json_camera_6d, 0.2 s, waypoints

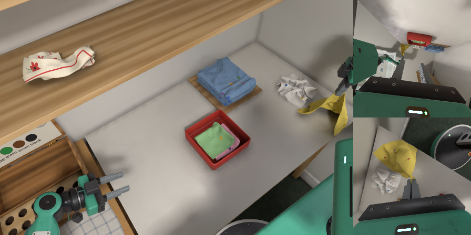R 605 -96 909, 0 59 81, -29 77 -57, 2. L -170 203 766, 84 -21 51, -49 -69 53, 41. Base. Camera 938, -7 -58 -81
{"right": {"position": [0.605, -0.096, 0.909], "rotation": [0.958, 0.229, -0.171, -0.286, 0.773, -0.567], "gripper": 0.002}, "left": {"position": [-0.170, 0.203, 0.766], "rotation": [-0.236, 0.696, 0.678, -0.494, -0.687, 0.533], "gripper": 0.041}, "base": [0.000, 0.000, 0.000]}

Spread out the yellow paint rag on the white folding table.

{"right": {"position": [0.590, -0.121, 0.889], "rotation": [0.948, 0.262, -0.180, -0.318, 0.762, -0.564], "gripper": 0.000}, "left": {"position": [-0.170, 0.203, 0.766], "rotation": [-0.236, 0.696, 0.678, -0.494, -0.687, 0.533], "gripper": 0.041}, "base": [0.000, 0.000, 0.000]}
